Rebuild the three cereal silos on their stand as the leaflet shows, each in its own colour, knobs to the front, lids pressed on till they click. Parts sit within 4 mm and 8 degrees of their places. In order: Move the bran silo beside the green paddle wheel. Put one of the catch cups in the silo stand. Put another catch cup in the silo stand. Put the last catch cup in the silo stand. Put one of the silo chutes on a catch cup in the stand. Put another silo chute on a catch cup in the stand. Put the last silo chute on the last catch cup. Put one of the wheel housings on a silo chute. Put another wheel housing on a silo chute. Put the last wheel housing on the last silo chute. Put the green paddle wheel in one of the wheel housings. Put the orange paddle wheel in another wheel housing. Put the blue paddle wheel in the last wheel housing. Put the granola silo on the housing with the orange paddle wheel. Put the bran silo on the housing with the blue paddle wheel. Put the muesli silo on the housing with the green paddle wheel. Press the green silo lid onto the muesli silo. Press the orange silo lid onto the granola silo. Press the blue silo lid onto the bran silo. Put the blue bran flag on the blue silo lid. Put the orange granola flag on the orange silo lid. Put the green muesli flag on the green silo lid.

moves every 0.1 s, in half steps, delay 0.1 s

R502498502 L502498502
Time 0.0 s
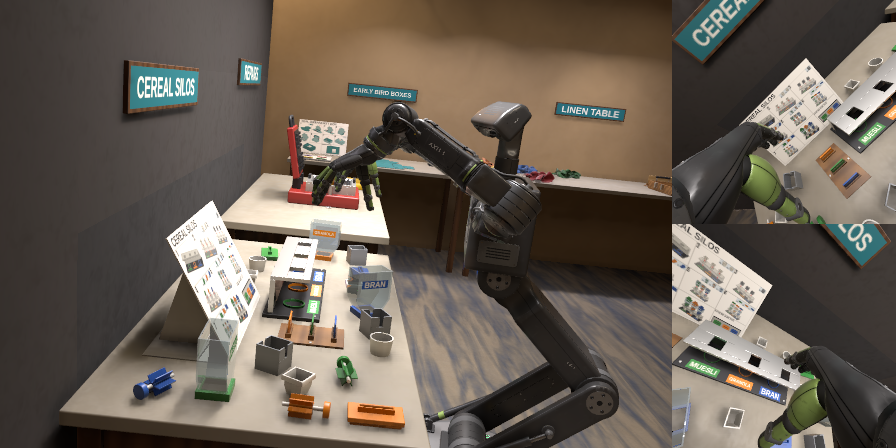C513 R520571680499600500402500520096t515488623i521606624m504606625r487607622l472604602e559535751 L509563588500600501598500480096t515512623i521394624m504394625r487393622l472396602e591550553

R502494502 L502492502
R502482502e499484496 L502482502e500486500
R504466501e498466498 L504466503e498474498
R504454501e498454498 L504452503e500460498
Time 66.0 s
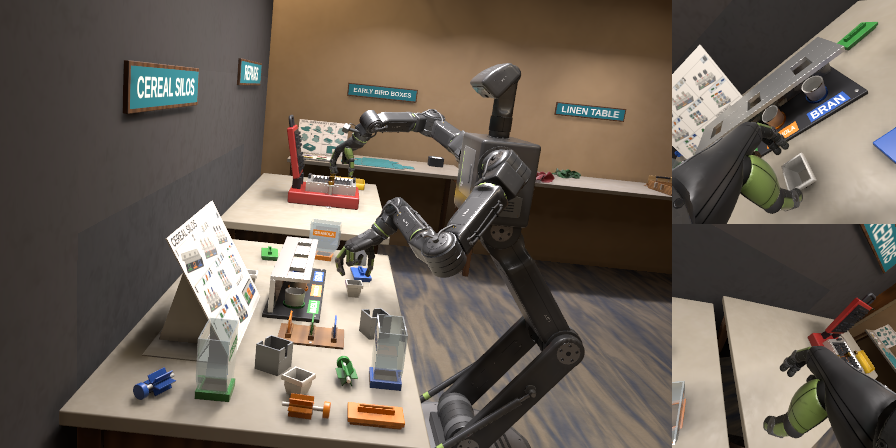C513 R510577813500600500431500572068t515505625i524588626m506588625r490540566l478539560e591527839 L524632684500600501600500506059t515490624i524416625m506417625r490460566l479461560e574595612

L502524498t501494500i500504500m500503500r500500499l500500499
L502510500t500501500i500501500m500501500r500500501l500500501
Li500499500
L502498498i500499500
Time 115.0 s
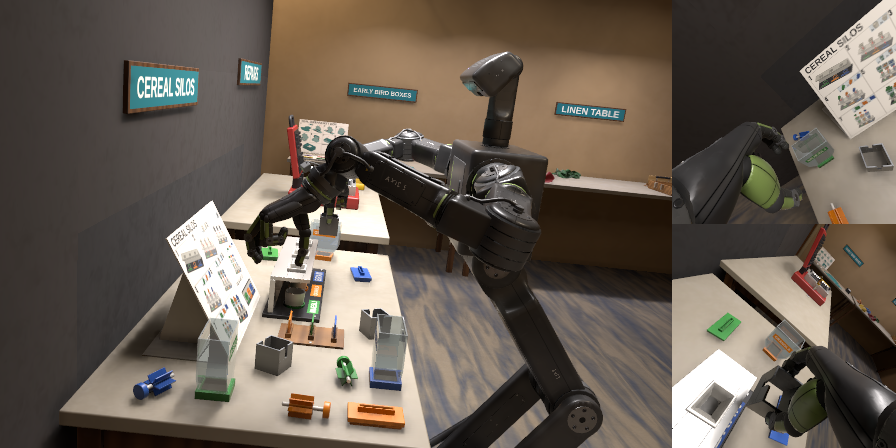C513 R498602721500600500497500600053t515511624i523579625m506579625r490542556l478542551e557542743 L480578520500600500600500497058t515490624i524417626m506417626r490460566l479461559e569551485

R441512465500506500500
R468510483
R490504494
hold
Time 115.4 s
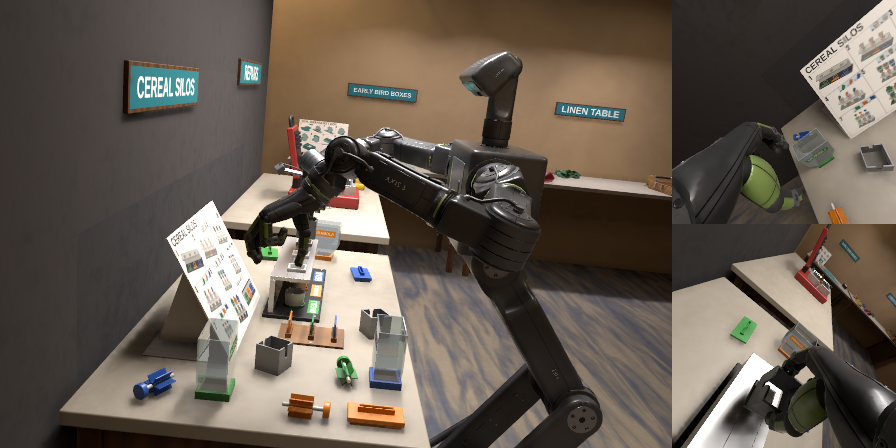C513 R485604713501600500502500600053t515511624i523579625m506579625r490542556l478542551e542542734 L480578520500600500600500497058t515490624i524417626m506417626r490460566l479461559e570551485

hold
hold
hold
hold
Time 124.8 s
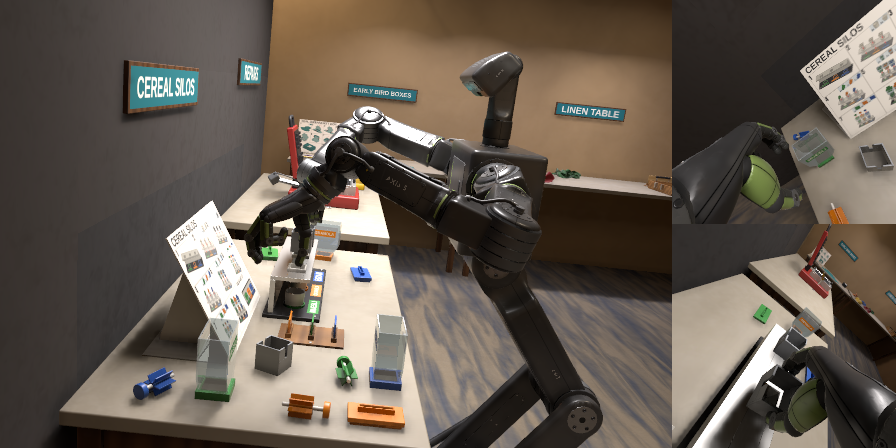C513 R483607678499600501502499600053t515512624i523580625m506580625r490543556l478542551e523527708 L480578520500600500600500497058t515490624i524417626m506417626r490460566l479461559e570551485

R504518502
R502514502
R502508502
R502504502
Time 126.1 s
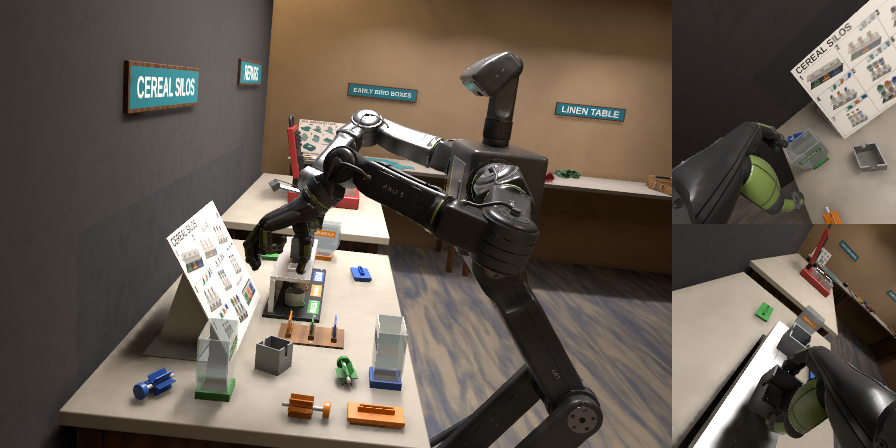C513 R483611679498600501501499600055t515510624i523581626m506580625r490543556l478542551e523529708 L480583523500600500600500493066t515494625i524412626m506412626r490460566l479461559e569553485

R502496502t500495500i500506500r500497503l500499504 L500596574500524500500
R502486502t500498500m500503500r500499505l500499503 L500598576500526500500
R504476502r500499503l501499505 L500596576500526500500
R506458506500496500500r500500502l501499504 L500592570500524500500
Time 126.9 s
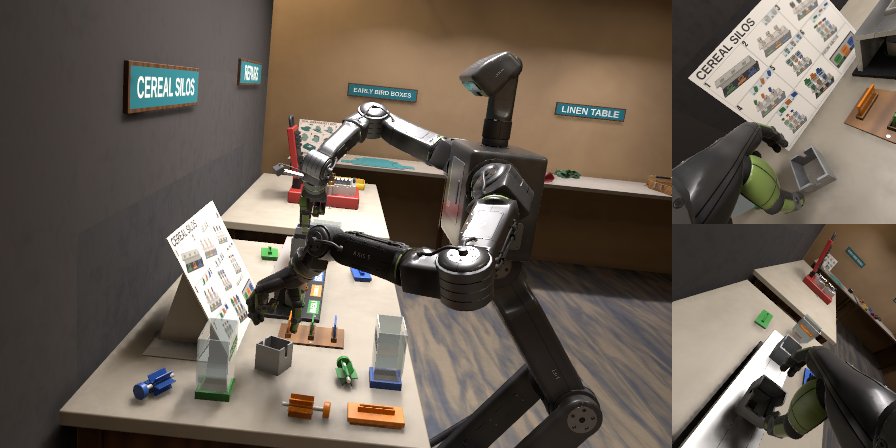C513 R484601681499600500495500600068t515505624i523588625m506588625r490541562l479539558e529522714 L478623552501600500591499459068t515494624i524412626m507412626r490460566l479461559e558572493

R504448584494436498500r500500502 L502502506
R502448586502436502500r500500502
R502448586508442504500e596528576
R502448588510458504500e586532560
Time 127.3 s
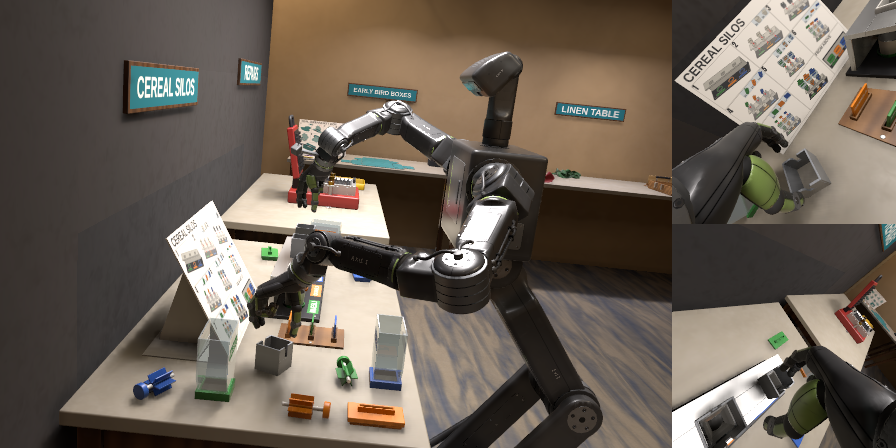C513 R484587699502600495450506586068t515505624i523588625m506588625r490541565l478539560e549521734 L478626556501600500590499456068t515494624i524412626m506412626r490460566l479461559e558573494

R502454584508476504500e569524540
R502470564504488502500e547512523
R501484540e524510511
R502492516 Le498494498
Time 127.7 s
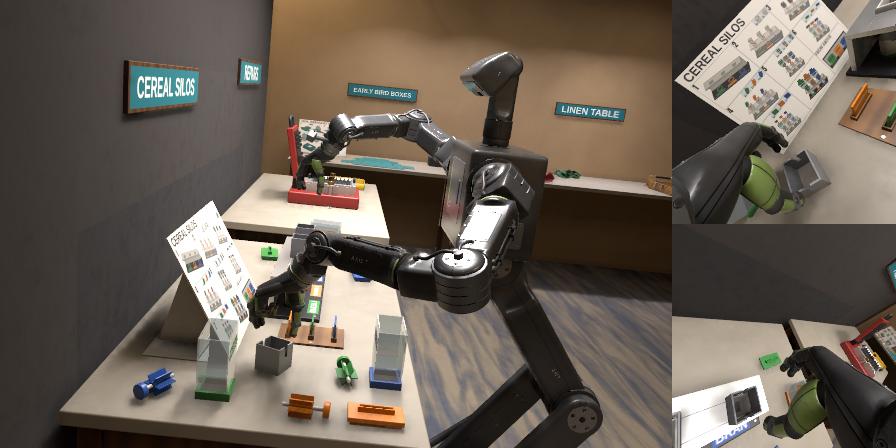C513 R485578717500600500432500573068t515505624i523588625m506588625r490541566l478539560e564526744 L478626555501600500590499456068t515494624i524412626m506412626r490460566l479461559e558573494

R502496504
hold
hold
hold
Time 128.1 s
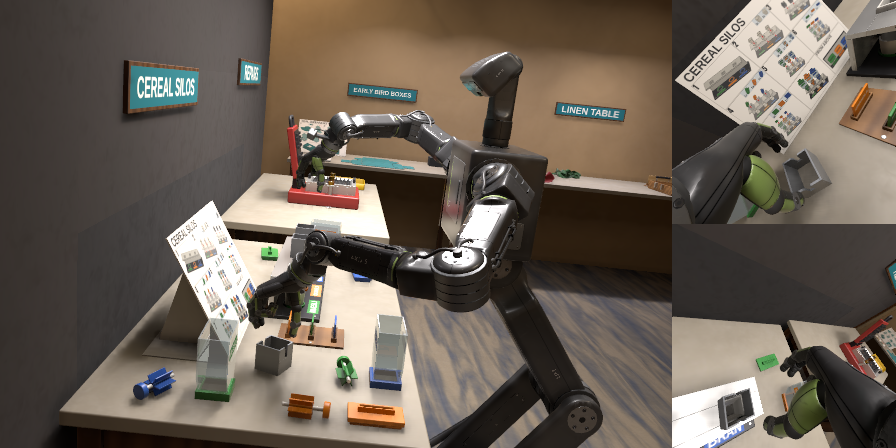C513 R484577719500600500432500573068t515505624i523588625m506588625r490541566l478539560e566527744 L478626555501600500590499456068t515494624i524412626m506412626r490460566l479461559e557573494

hold
R502498498 L502498498
R504498496
L500498498
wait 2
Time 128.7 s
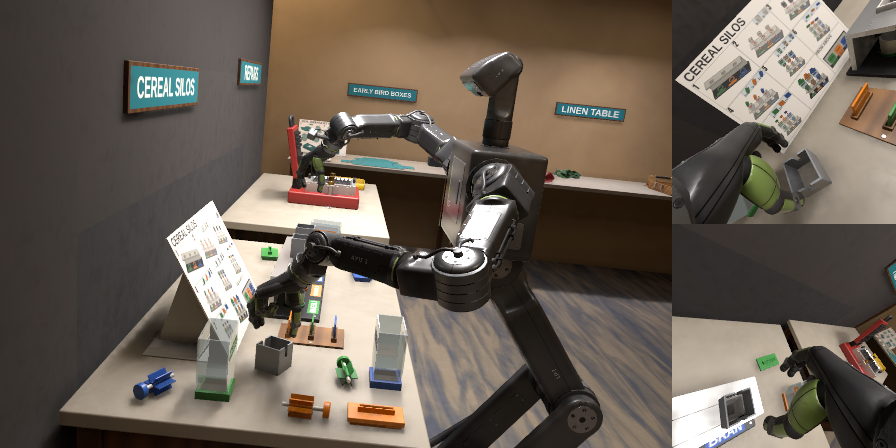C513 R485577719500600501432500573068t515505624i523588625m506588625r490541566l478539560e566527744 L478626555501600500590499456068t515494624i524412626m506412626r490460566l479461559e557573494

hold
L504514502500500502500t500496500m500502500
L506532506t500492500i500503500m500504499r500500498l500500499
L506546506t500497500i500501500m500502500r500500501l500500501
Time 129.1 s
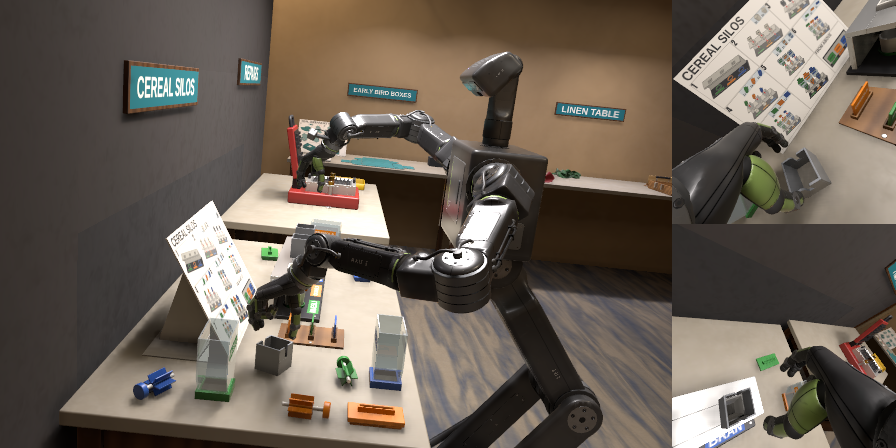C513 R485577719500600500432500573068t515505624i523588625m506588625r490541566l478539560e566527744 L478628555500600500590500456065t515492624i524412626m506413626r490460566l479461559e558573494

L504548504502502502500t500502500m500499500r500500501l500500501
L504538502t500504500r500500501
L504526498m500499500
L502512498
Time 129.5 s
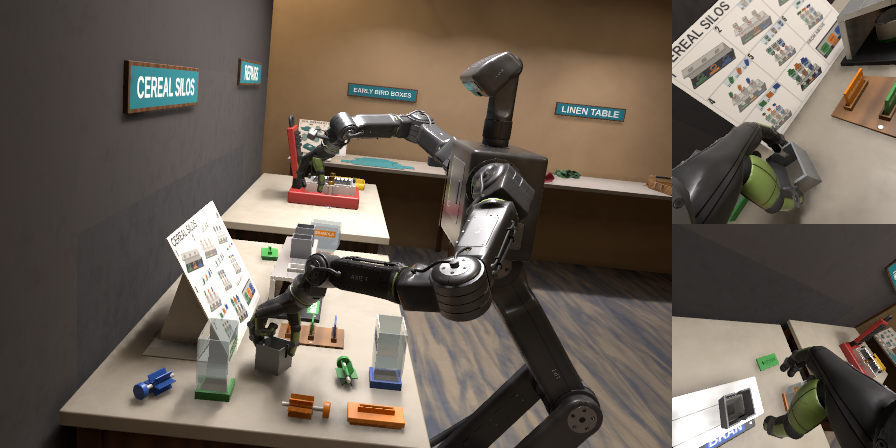C513 R485577719500600500432500573068t515505624i523588625m506588625r490541566l478539560e566527744 L479638556499600501590501456064t515492625i524413626m506413625r490460566l479461560e558577496

hold
hold
Lt500495500i500504500m500505500
hold
Li500504500m500505500
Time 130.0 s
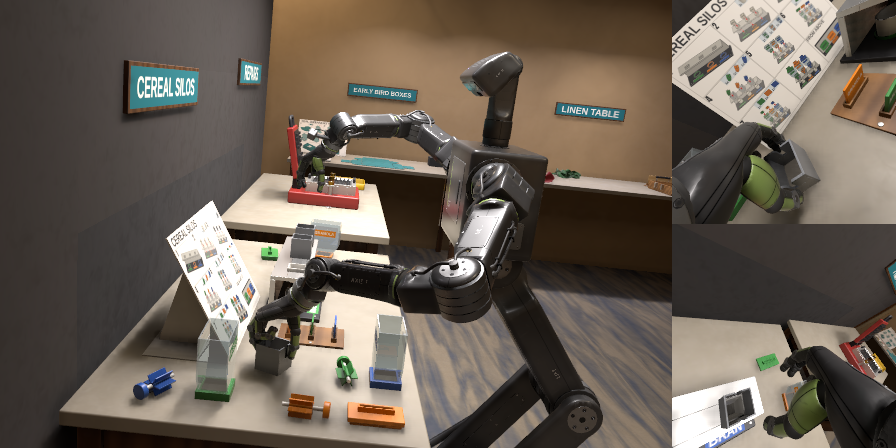C513 R485577719500600500432500573068t515505624i523588625m506588625r490541566l478539560e566527744 L479639556499600501590501456060t515490625i524415626m506416625r490460566l479461560e558578496

Lt500496500i500504500m500505500
Lt500496500i500505500m500505500
Lt500501500m500499500
Lt500496500i500501500m500502500l500500499
Lt501488499i499503499m500505499r500500497l500500498
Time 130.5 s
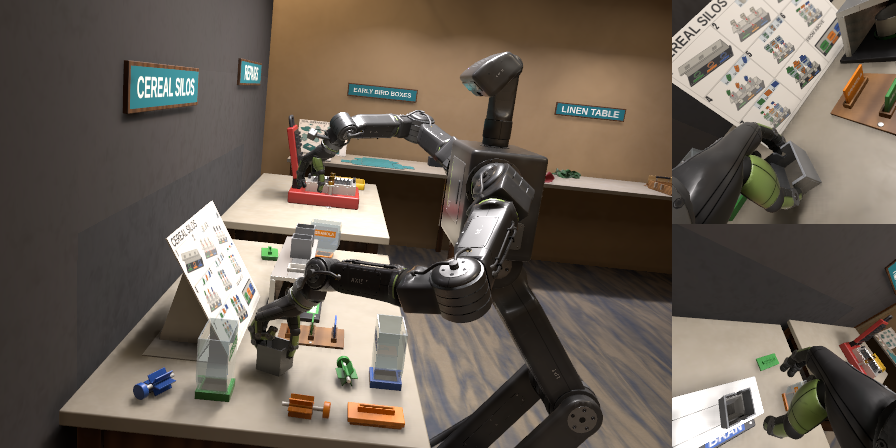C513 R485577719500600500432500573068t515505624i523588625m506588625r490541566l478539560e566527744 L479639556499600501590501456055t515489625i524420626m506419626r490460566l479461560e558578496

Lt501481498i499507499m500509498l501500497
Li499508499r500500497
L502496500t501482497i500510499m499510498r500500497l501499497
L502488504r500500497
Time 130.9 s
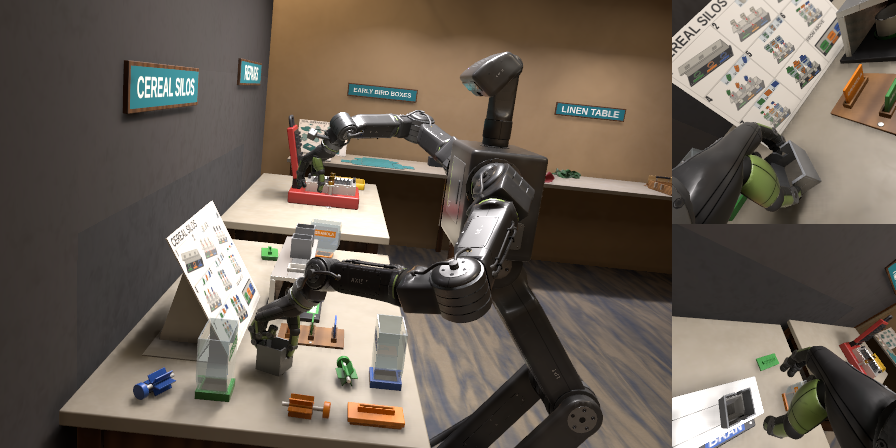C513 R485577719500600501432500573068t515505624i523588625m506588625r490541566l478539560e566527744 L479639556499600501590501456051t515486625i523420625m507420625r490460563l479461557e558578496

L502476512r500500497l500500498
L503458534m500510498r500500497l500500498
L503442560
L504432584500498500500i499509499r500499497l500499498
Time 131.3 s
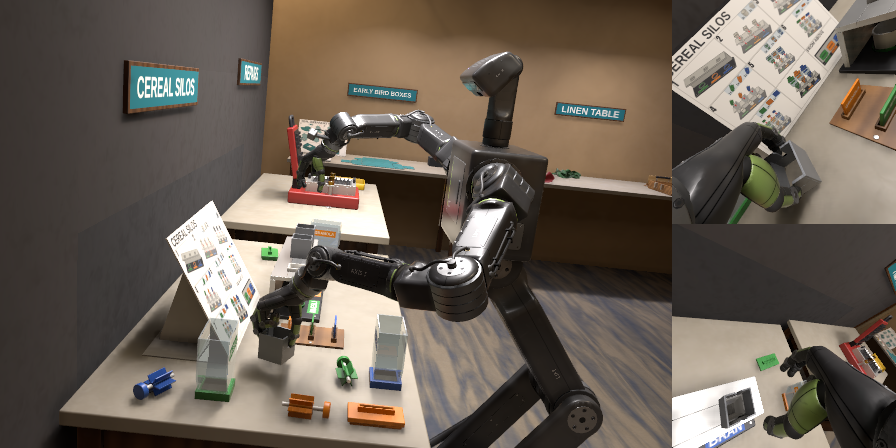C513 R485577719500600501432500573068t515505624i523588625m506588625r490541566l478539560e566527744 L479632561499600501590501456051t515486624i524420625m506421625r490460559l479460554e557577496

L505430602
L505430612500494500500e427516560
L507434614500490500500t500482497r500499499l500499499
R502498500 L507440616500484498500
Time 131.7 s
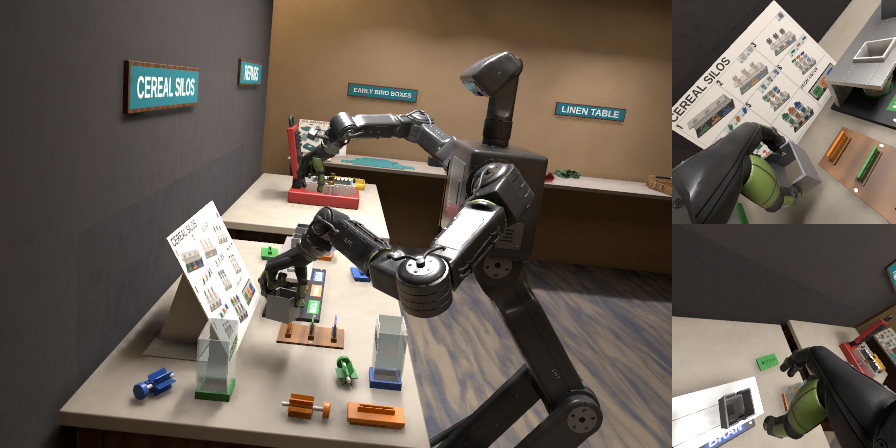C513 R485577719500600501432500573068t515505624i523588625m506588625r490541566l478539560e566527744 L480618584499600500591501459051t515486624i524420625m506421625r490459557l479459552e545581506

L507444618500480498500
L509448618500478500500r499499499
L509452618500476500500
L509458622500476500500e439486636
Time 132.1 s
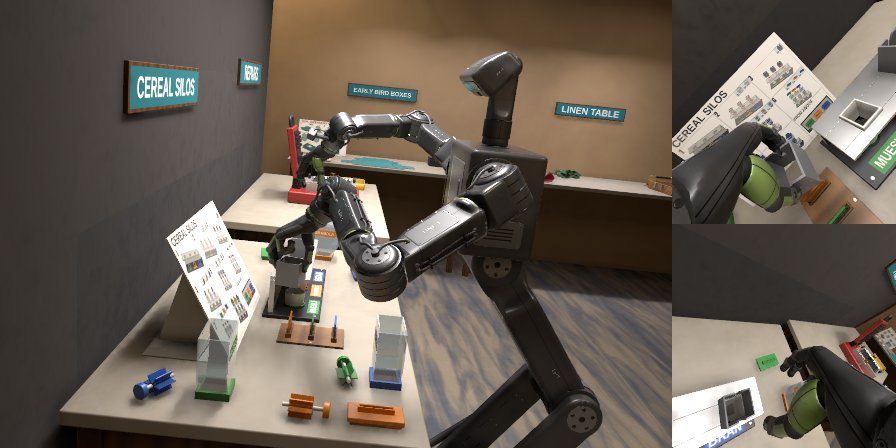C513 R485578719500600501432500573068t515505624i523588625m506588625r490541566l478539560e566527744 L481607606500600500596500471051t515486624i524420625m506421625r490458556l478458551e528584529

L509470624500476498500e449468633
L509488616500476498500e459452617
L509504604500480500500e475458603
L506514574500486500500e490478578
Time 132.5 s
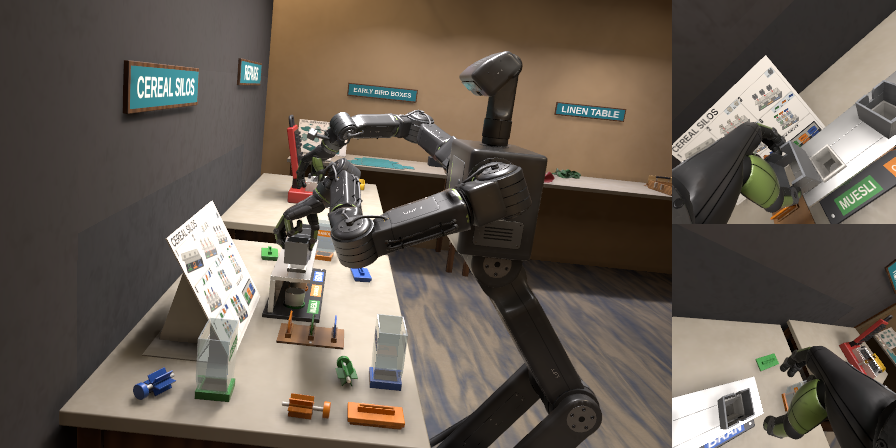C513 R485578719500600500432500573068t515505624i523588625m506588625r490541566l478539560e566527744 L483602636500600499600500492051t515486624i524420625m506421625r490458556l478458551e516577557

L505516544502490500500
L504510518
hold
L502498498
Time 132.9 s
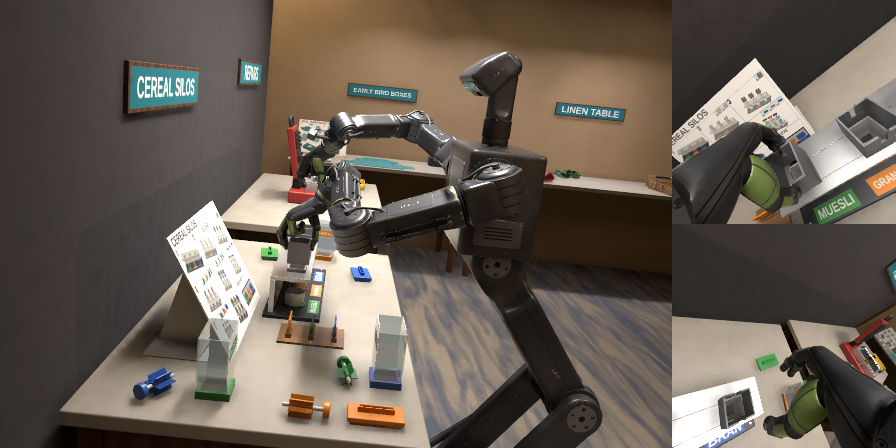C513 R485578719500600500432500573068t515505624i523588625m506588625r490541566l478539560e565527744 L483605645500600500600500498051t515486624i524420625m506421625r490458556l478458551e515575569

hold
hold
L500506500500502504500
L500514500500504506500
L502514498
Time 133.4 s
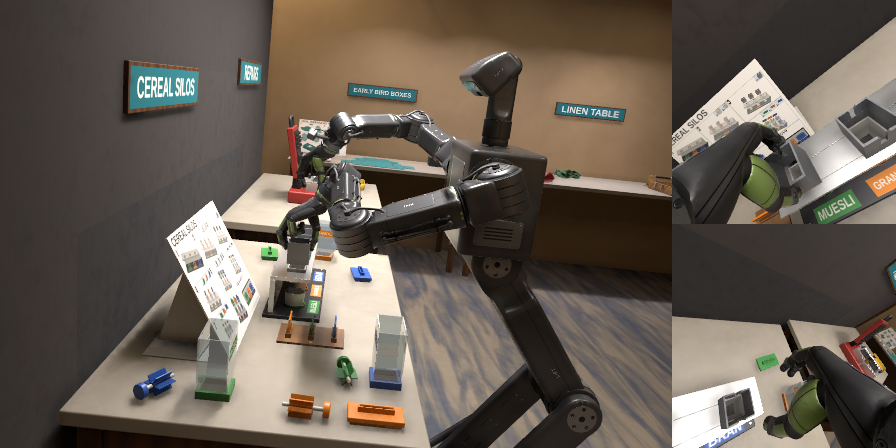C513 R485577719500600500432500573068t515505624i523588625m506588625r490541566l478539560e566527744 L483605645500600500600500497051t515486624i524420625m506421625r490458556l478458551e516576569

L502510496
L502510498
L502512498
L502512498
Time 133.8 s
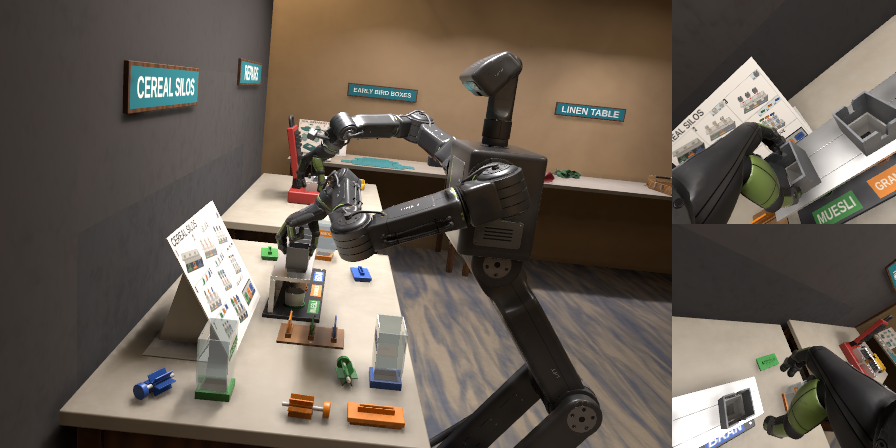C513 R485577719500600500432500573068t515505624i523588625m506588625r490541566l478539560e566527744 L483609645498600500600502496051t515486624i524420625m506421625r490458556l478458551e516577568

L502508496
hold
L502498498
hold
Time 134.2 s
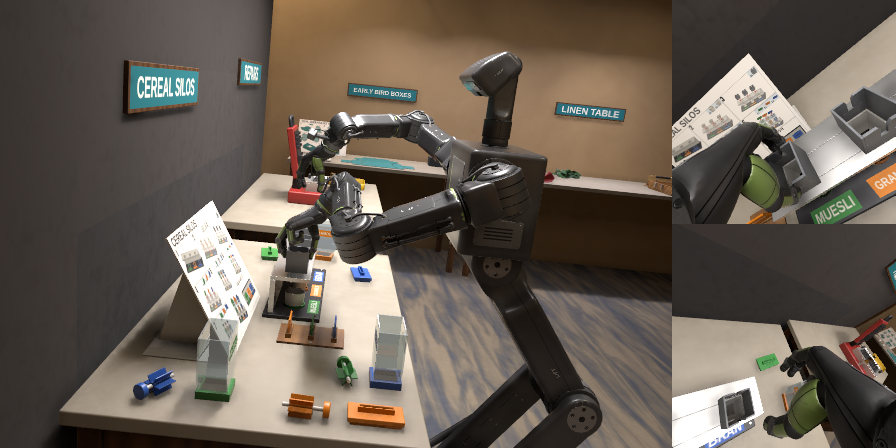C513 R485577719500600500432500573068t515505624i523588625m506588625r490541566l478539560e566527744 L483611645498600500600502496051t515486624i524420625m506421625r490458556l478458551e517578568

hold
Lt501491499i500505500m500505499
Lt501500500i500501500m500501500
Lt500502500i500498500m500498500
Lt500503500i500496500m500496500
Lt500507500i500492500m500492500r500501502l500501501
Lt500507500r501503503l500502504
Lt500504500i500497500r500501506l500501503
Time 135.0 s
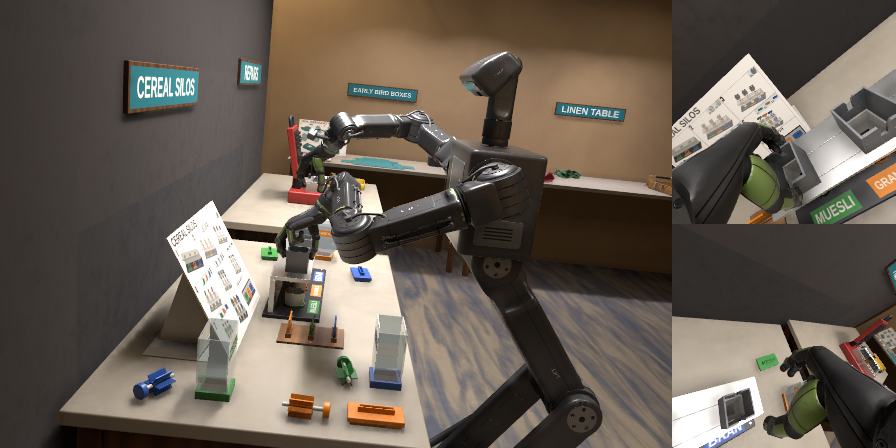C513 R485578719500600500432500573068t515505624i523588625m506588625r490541566l478539560e565527744 L483611645498600500600502496058t515490624i524417625m507417625r490458556l478458551e517578568

Lm500499500r500500504l501502503
L502494498t500499500r500501503l501502503
L502486498r500500502l501501503
L502476498r500500502
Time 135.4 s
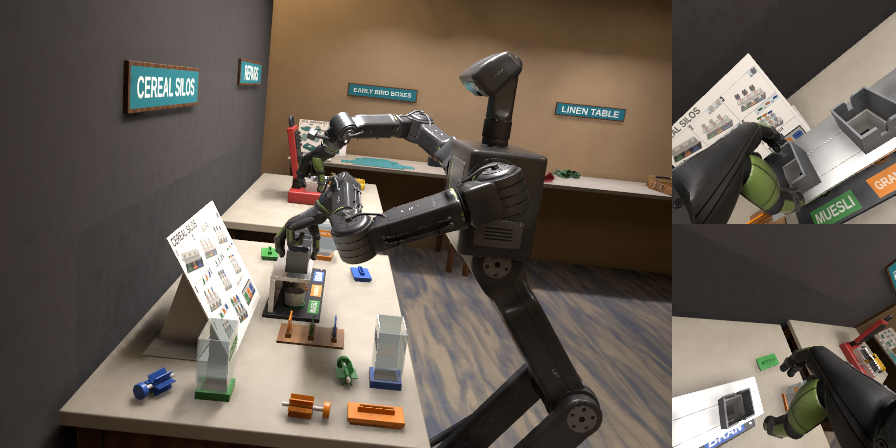C513 R485578719500600500432500573068t515505624i523588625m506588625r490541566l478539560e566527744 L483611645498600500600502496068t515495624i524412626m507412625r490460562l479461556e517578568

L502466498r500500502l500500502
L502466498r500500502
L502472498r500500502l500500501
L502482498
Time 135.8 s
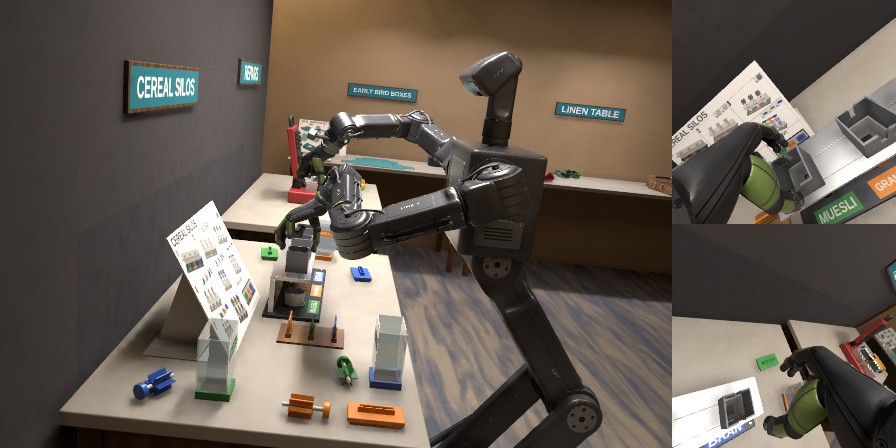C513 R485578719500600500432500573068t515505624i523588625m506588625r490541566l478539560e566527744 L483606645498600500600502496067t515494624i524412626m507412625r490460564l479462558e516576568

hold
hold
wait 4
L502498496
hold
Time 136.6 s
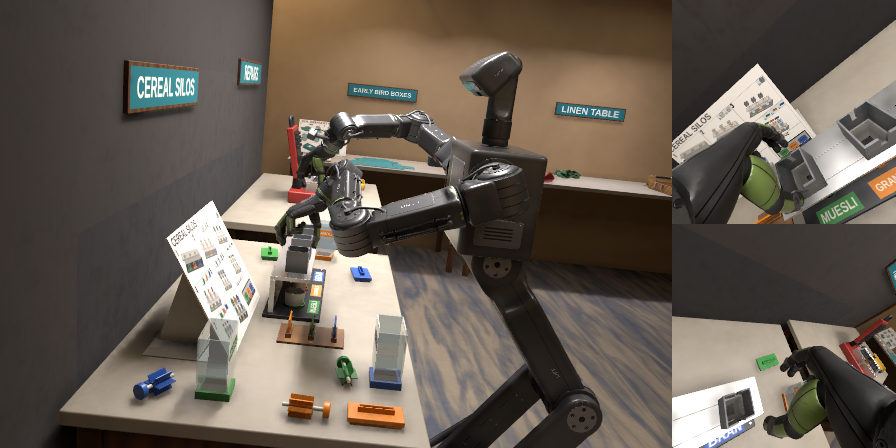C513 R485578719500600500432500573068t515505624i523588625m506588625r490541566l478539560e566527744 L483603645498600500600502496067t515494624i524412626m507412625r490460566l478462559e515575569

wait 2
Li499499500m500501500
Lt500504501i498494501m499513496
Lt500510500i495488500m498534480
Lt500515499i494486498m499539462
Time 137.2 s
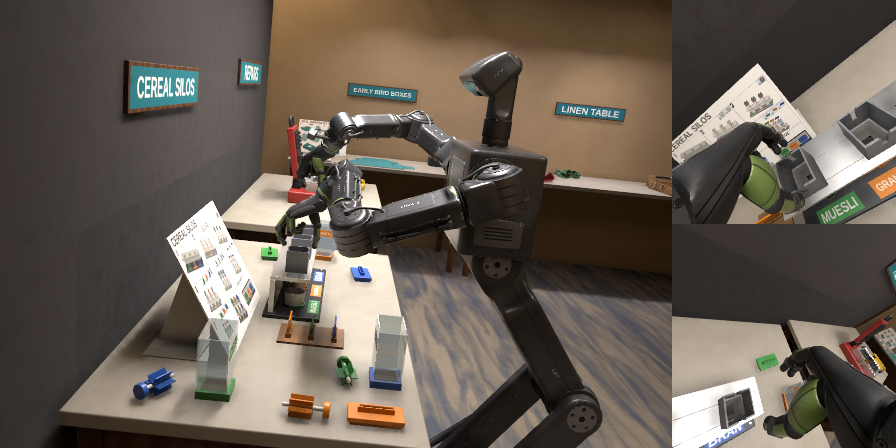C513 R485578719500600500432500573068t515505624i523588625m506588625r490541566l478539560e566527744 L483603644498600500600502496068t515495625i523410626m506416624r490460566l478462559e515575568

Lt500513498i494489497m501527460
Li496494498
hold
Lm500501494
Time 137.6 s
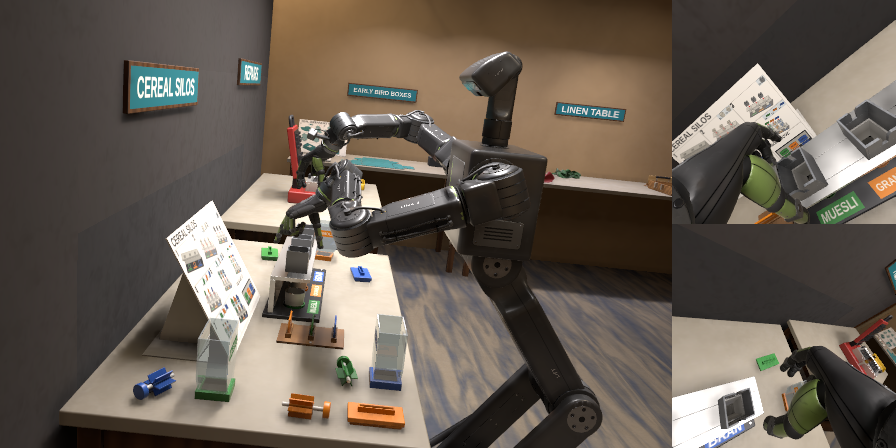C513 R485578719500600500432500573068t515505624i523588625m506588625r490541566l478539560e566527744 L483603644498600500600502496071t515511623i515394623m506456580r490460566l478462559e515575568

Lm500500495
hold
hold
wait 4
L506490484500500498500t500488501i500513502e496490492
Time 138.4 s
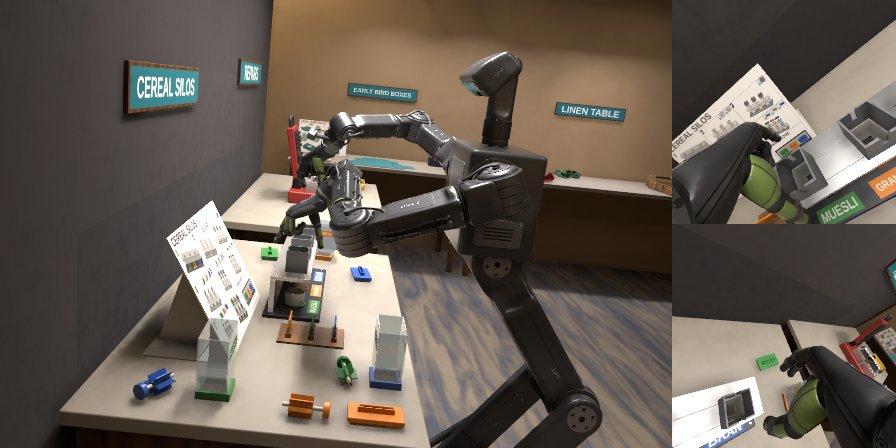C513 R485578719500600500432500573068t515505624i523588625m506588625r490541566l478539560e566527744 L483603644498600500600502496072t515512623i515394623m506457574r490460566l478462559e515575568

L513480468500498496500t500483501i500518502e489476472
L523478439500496494500t500485501i500516501e485460444
L532486415500496490500t500487500i500512500e486450416
L537506397500496486500t500486500i500512500e498464400
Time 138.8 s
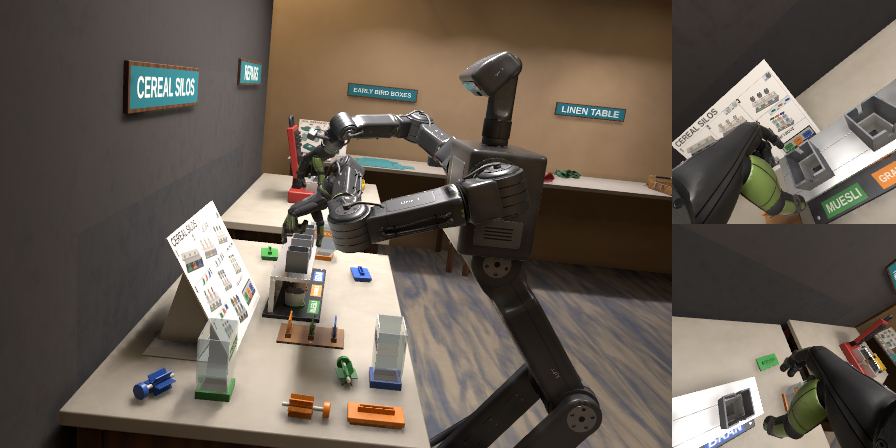C513 R485578719500600500432500573068t515505624i523588625m506588625r490541566l478539560e566527744 L485600638500600499600500497048t515497624i515411625m506457574r490460566l478462559e513570561

L539528389500494484500t500487500i500511500e517502396
L541540385500494484500t500495500i500504500l500499500e533524395
L543542385500494484500t500499500i500504500e543522393
L543544387500494484500t500498500e551516395
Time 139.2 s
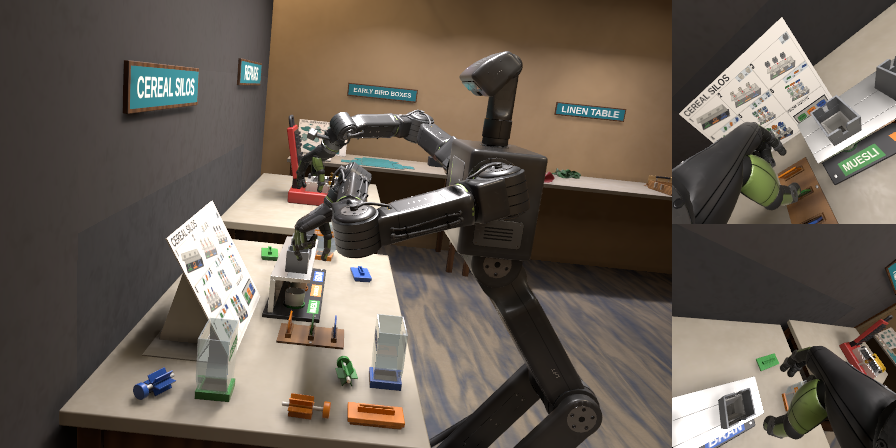C513 R485577719500600500432500573068t515505624i523588625m506588625r490541566l478539560e566527744 L494605614511599500599489501028t515483624i515423625m506457574r490460566l478461559e516569538

L541544387500494486500t500496499i500506499r500500499e561510394
L541546387500496486500t500498500i500501500r500499500
L541546387500496484500
L539544385500494484500r500500501
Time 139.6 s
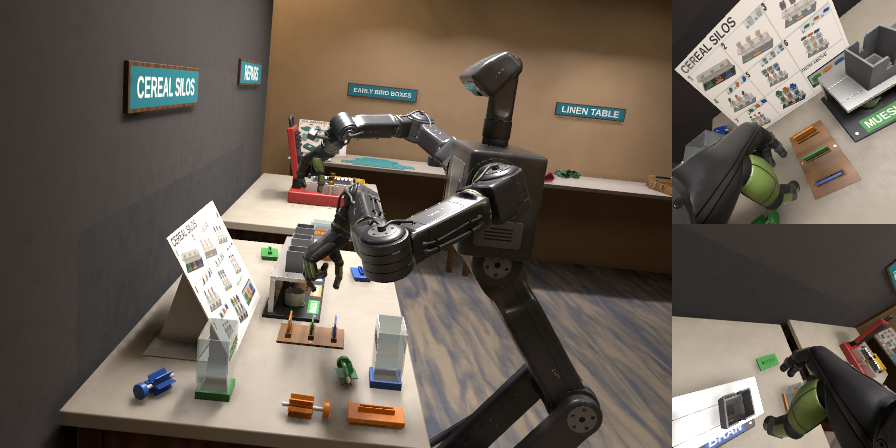C513 R485578719500600500432500573068t515505624i523588625m506588625r490541566l478539560e566527744 L503615590522598501597478505023t515480624i515427625m506457574r490460566l478461559e530571515

L539544387502494486500
L539542393502494488500
L536538403500496488500
L526528427500498490500
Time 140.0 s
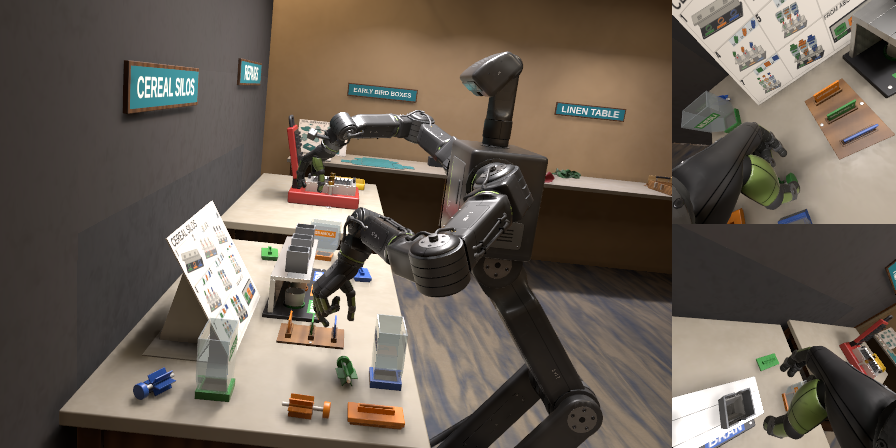C513 R485577719500600500432500573068t515505624i523588625m506588625r490541566l478539560e566527744 L512625566532595503594468510025t515481624i515426625m506457574r490460566l478461559e551568496

L517516454500498494500
L509506478
hold
hold
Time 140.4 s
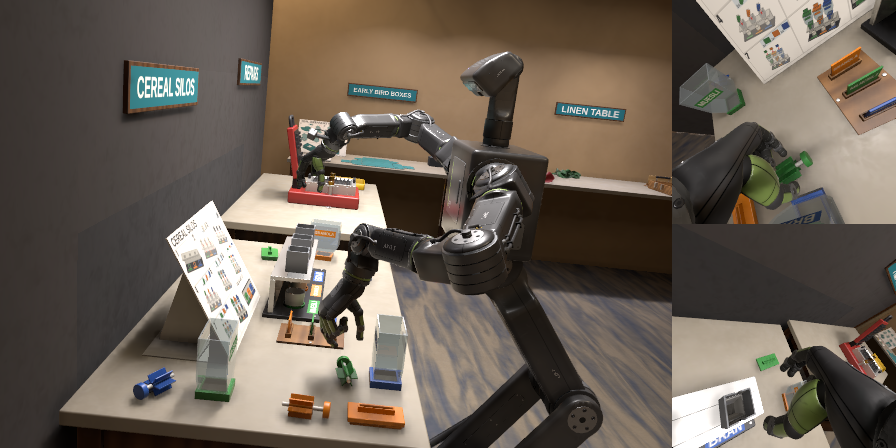C513 R485577719500600501432500573068t515505624i523588625m506588625r490541566l478539560e565527744 L516630555537593504592463511025t515481624i515426625m506457574r490460566l478461559e561564490

hold
hold
hold
L500500502
hold
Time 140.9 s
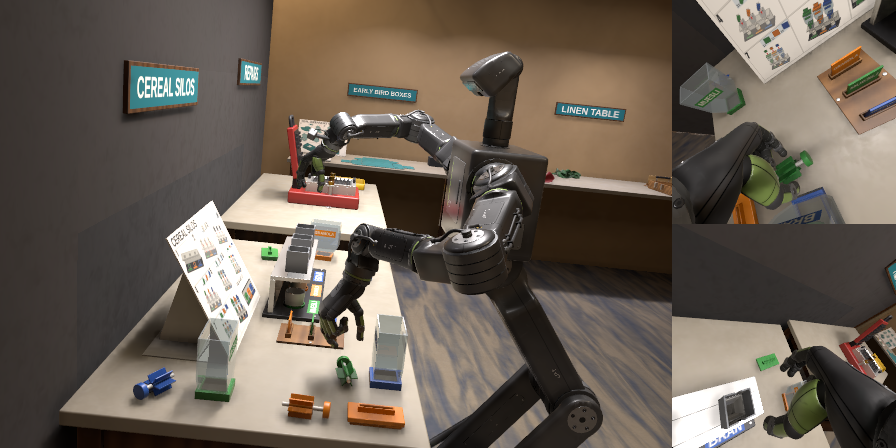C513 R485577719500600501432500573068t515505624i523588625m506588625r490541566l478539560e565527744 L516630555537593504592463511025t515481624i515426625m506457574r490460566l478461559e561564490

hold
hold
L502508506t500496500i500504500r500500499
L502520512500498500500t501492499i501508499m500500498r500500497l501500499
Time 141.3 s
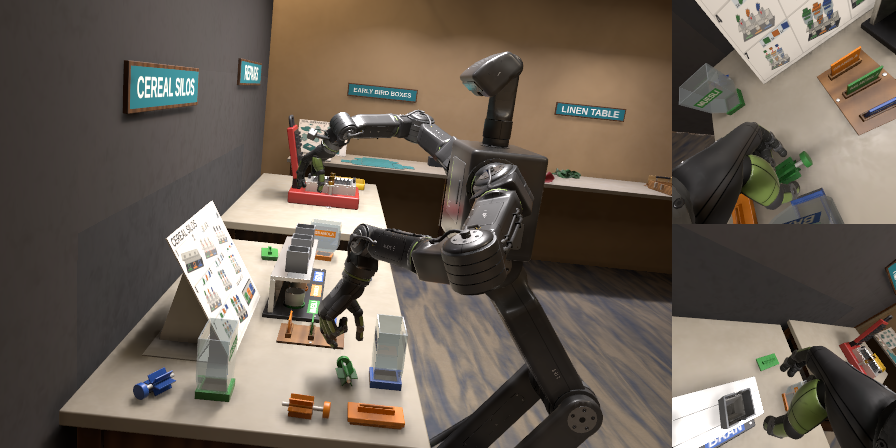C513 R485577719500600500432500573068t515505624i523588625m506588625r490541566l478539560e566527744 L516630555537593504592463511025t515481624i515426625m506457574r490460566l478461559e560564490

L502536518t500499500i500501500m500500501r500500499l501500500
L503544522m500500501r500500501
L502542514
L502536504l500500501
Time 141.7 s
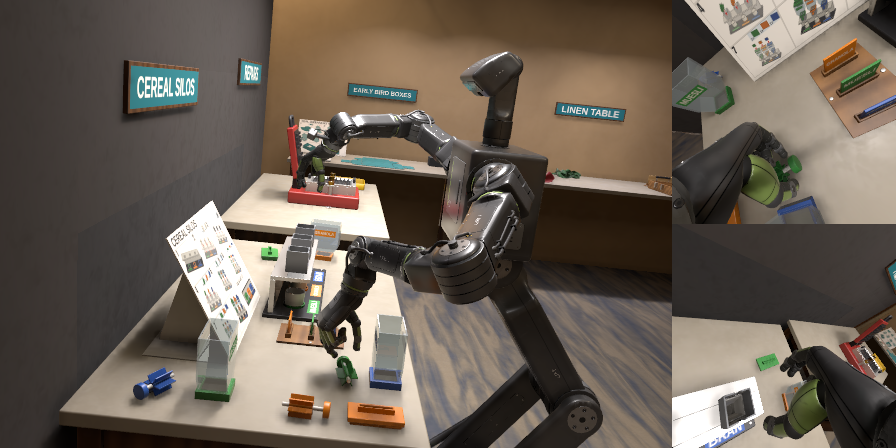C513 R485577719500600500432500573068t515505624i523588625m506588625r490541566l478539560e566527744 L516638559537593504592462512021t515478624i516428625m506457574r490460566l479461559e558569493

L502526500
L502516500
hold
L502502500502500500500
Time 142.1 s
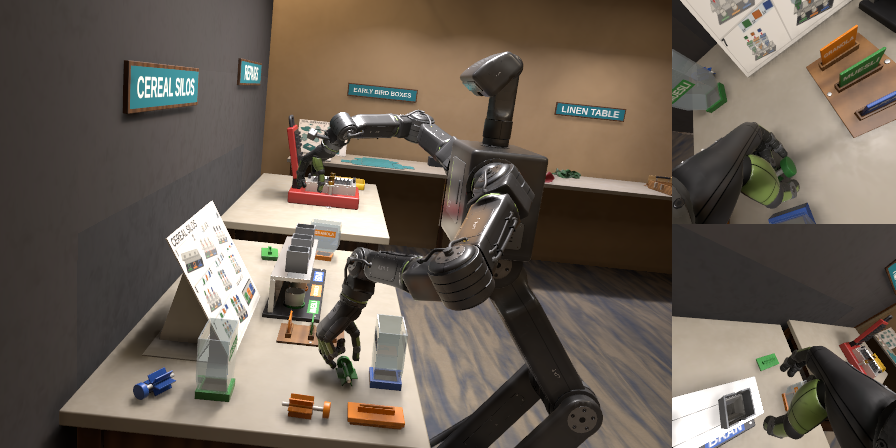C513 R485577719500600501432500573068t515505624i523588625m506588625r490541566l478539560e566527744 L516644559537593504592463512022t515479624i516428626m506457574r490460566l479461560e557572494

hold
hold
Lt500495500i499505500
hold
Lt500495500i500506500
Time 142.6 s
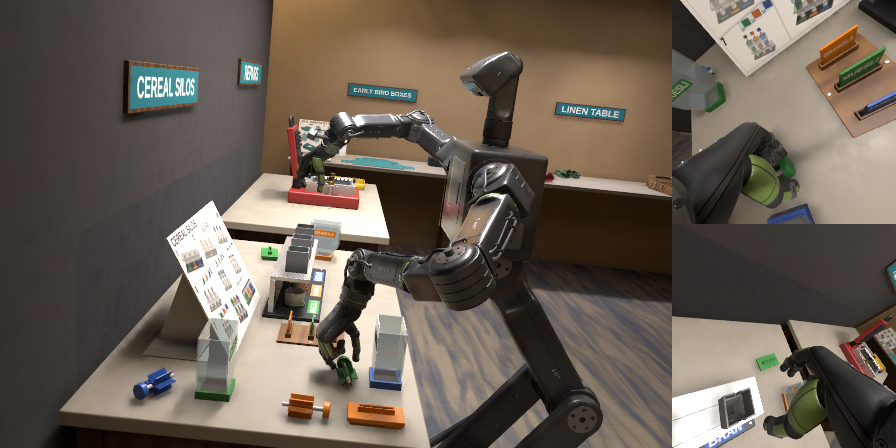C513 R485577719500600500432500573068t515505624i523588625m506588625r490541566l478539560e566527744 L516644560537593505592462511020t515478624i515429626m506457574r490460566l479461560e557572494

Lt500496500i500506500
Lt500500499i500502500
Lt500492498i501509498m500500499r500500499l500500499
Lt502483495i503517494m500500497r500500497l500500497
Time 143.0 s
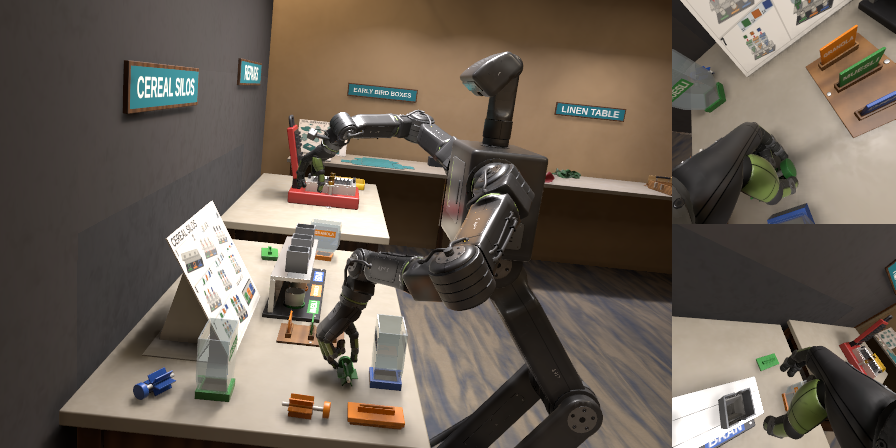C513 R485577719500600500432500573068t515505624i523588625m506588625r490541566l478539560e566527744 L516644560537593505592462511015t515475625i515433626m506457574r490460566l479461560e557572494

Lt502477493i503522492
L502496500i503521492m500500497r500500497l501500497
L500488504500502500500t502477493m500500497r500500497
L498476512500506500500m500500497r500500497l501499498
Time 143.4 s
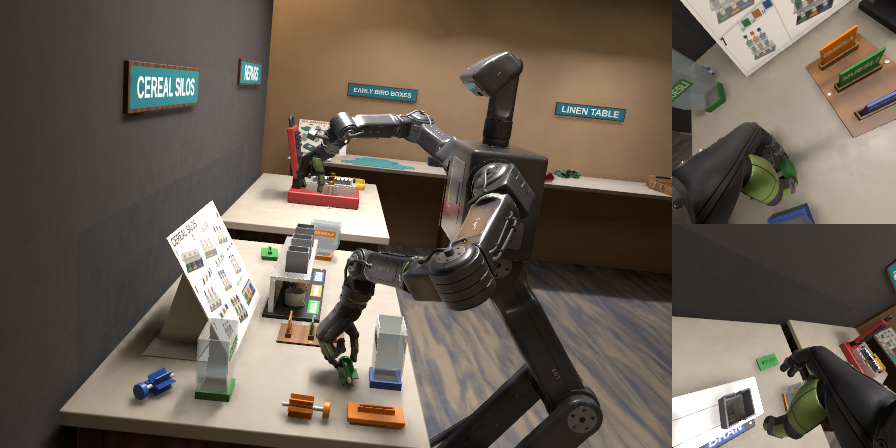C513 R485577719500600500432500573068t515505624i523588625m506588625r490541566l478539560e566527744 L516644560537593505592462511012t515473624i515435625m506457572r490460563l479461557e557572494

L491456536500520500500m500500497r500500497l500500498
L486436562500534500500
L478428591500550502500m500500497r500499497l500500498
L475428609500560502500e408502566
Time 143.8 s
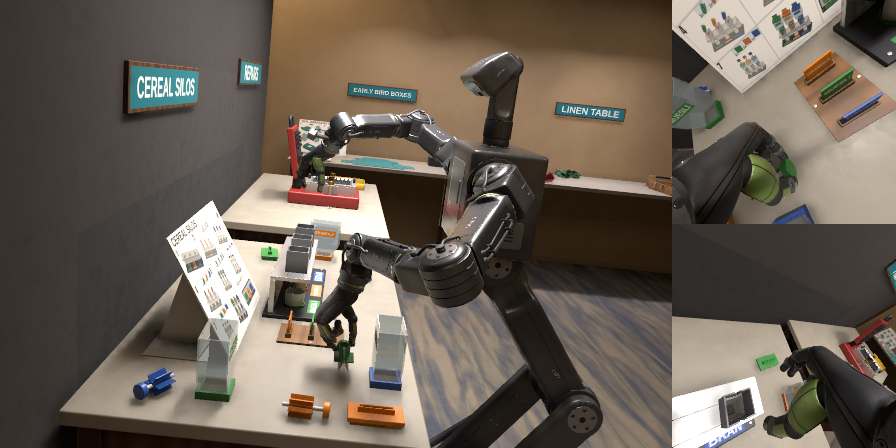C513 R485577719500600501432500573068t515505624i523588625m506588625r490541566l478539560e566527744 L514635567538593499593462498012t515473624i515435625m506457567r490460560l479460554e551572497

L475428617500564500500m500500497l500499498e400492581
L475430617500566500500m500499498r499499498
L475430617500566500500
L477430615502566500500
